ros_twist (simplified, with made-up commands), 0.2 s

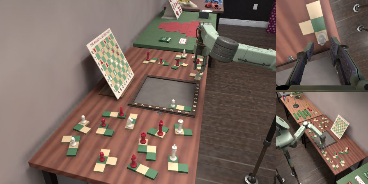R 613 -197 85, 0 0 -100, -91 42 0, 39. Base. Camera 682 1183 731, 19 -83 -53, -97 -23 1

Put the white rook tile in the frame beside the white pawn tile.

twist: {linear: {x: -0.001, y: -0.001, z: -0.025}, angular: {x: 0.00, y: 0.00, z: 0.00}}
gripper: {position: 0.039}
cmd_vel: {linear: {x: 0.000, y: 0.000}, angular: {z: 0.00}}
